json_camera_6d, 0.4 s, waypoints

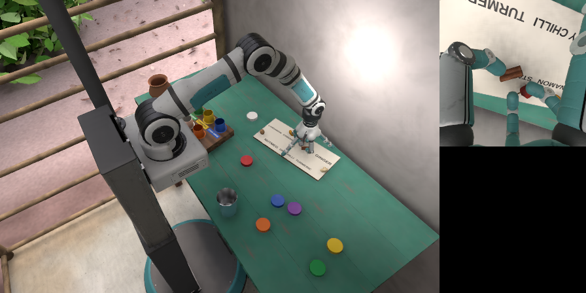R 387 -2 1390, 8 65 76, -13 -75 65, 38, tips 0 -28 133, 112 -36 130, 16 22 132, -16 22 132, -112 -36 130. Base. Camera 1123, -9 -64 -76
{"arm": {"position": [0.387, -0.002, 1.390], "rotation": [-0.988, 0.151, -0.028, -0.133, -0.749, 0.649], "gripper": 0.038, "thumb": [0.000, -0.028, 0.133], "index": [0.112, -0.036, 0.130], "middle": [0.016, 0.022, 0.132], "ring": [-0.016, 0.022, 0.132], "little": [-0.112, -0.036, 0.130]}, "base": [0.000, 0.000, 0.000]}

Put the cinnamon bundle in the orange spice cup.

{"arm": {"position": [0.389, 0.011, 1.406], "rotation": [-0.988, 0.154, -0.025, -0.133, -0.750, 0.648], "gripper": 0.027, "thumb": [0.000, -0.021, 0.133], "index": [0.113, -0.037, 0.129], "middle": [0.013, 0.018, 0.132], "ring": [-0.013, 0.018, 0.132], "little": [-0.113, -0.037, 0.129]}, "base": [0.000, 0.000, 0.000]}
